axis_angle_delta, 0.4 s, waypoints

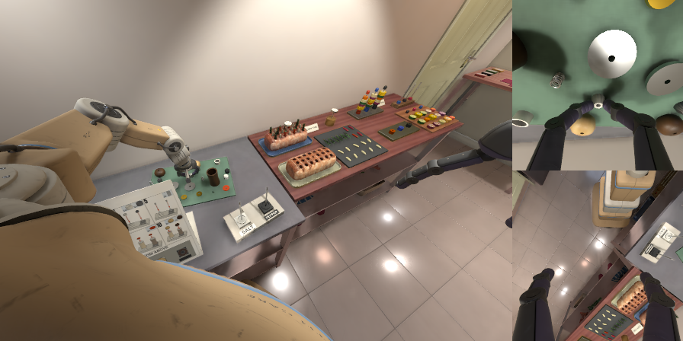R 375 -166 438, 0 0 -100, 0 100 0, 126, tips 0 -74 146, 0 74 147. L 401 601 30, 23 30 -93, -79 61 0, 12, tips 0 15 146, 0 -13 147. Base. Head 30 48. Camera 84 42 677, 58 33 -75, 50 -87 0

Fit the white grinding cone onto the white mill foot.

right position: 0.0 0.0 0.0; rotation: -0.09 -0.99 0.09 0.1
left position: 0.0 0.0 0.6; gripper: 0.0; thumb: 0.0 -0.6 -0.2; index: 0.0 0.9 -0.3
base: 0.0 0.0 0.0
